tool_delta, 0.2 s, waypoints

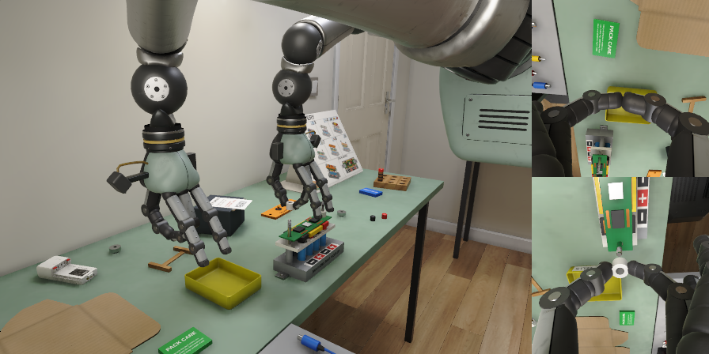R 50 260 737, 0 100 1, 80 1 -60, 12, tips 0 -16 144, 23 79 145, 0 14 146, -23 78 145. L -149 253 537, 1 100 -1, -80 1 60, 0, tips 0 10 128, 23 -91 138, 0 -4 130, -23 -91 138. Base. Camera 428, 0 27 96, 100 1 0

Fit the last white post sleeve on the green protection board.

R498499504500499500488t500509497i500500500m500485494r500500500 L499500500t500498500i500500500m500503499r500500499 B500500500
